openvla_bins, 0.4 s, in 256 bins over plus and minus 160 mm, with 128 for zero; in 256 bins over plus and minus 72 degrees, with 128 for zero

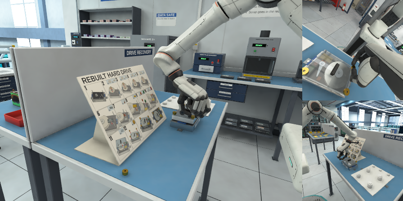R 186 79 806, -1 96 29, 88 14 -44, 1, tips 16 51 154, 27 83 156, 9 63 90, -14 60 80, -31 60 72. Base. Camera 369, 4 -95 -31

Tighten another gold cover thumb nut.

128 128 128 128 128 128 0 116 108 139 125 146 139 128 128 128 128 128 128 128 128 128 128 128 128
